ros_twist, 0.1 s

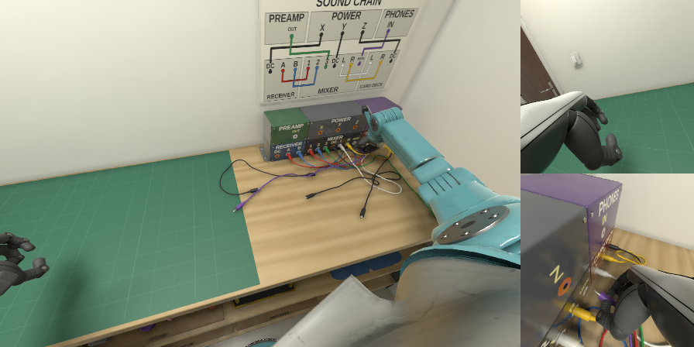R 455 -719 18, 52 11 -85, -35 -88 -33, 0, tips 20 40 104, 18 59 106, 7 45 62. L 525 242 119, 38 -28 -88, -90 -32 -29, 12, tips 17 -28 107, 17 -66 108, 6 -44 74. Base. Head -33 45. Camera 150 -44 509, 59 -39 -71, -55 -84 0

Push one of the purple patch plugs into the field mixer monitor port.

right_twist: {linear: {x: 0.006, y: -0.004, z: -0.019}, angular: {x: 0.00, y: 0.00, z: 0.00}}
right_gripper: {position: 0.000}
right_thumb: {thumb_x: -0.010, thumb_y: -0.020, thumb_z: 0.021}
right_index: {index_x: -0.010, index_y: 0.030, index_z: 0.040}
right_middle: {middle_x: 0.000, middle_y: 0.013, middle_z: -0.002}
left_twist: {linear: {x: 0.000, y: 0.000, z: 0.000}, angular: {x: 0.00, y: 0.00, z: 0.00}}
left_gripper: {position: 0.012}
left_thumb: {thumb_x: 0.000, thumb_y: 0.000, thumb_z: 0.000}
left_index: {index_x: 0.000, index_y: 0.000, index_z: 0.000}
left_middle: {middle_x: 0.000, middle_y: 0.000, middle_z: 0.000}
cmd_vel: {linear: {x: 0.000, y: 0.000}, angular: {z: 0.00}}
head: {pan: 0.00, tilt: 0.00}
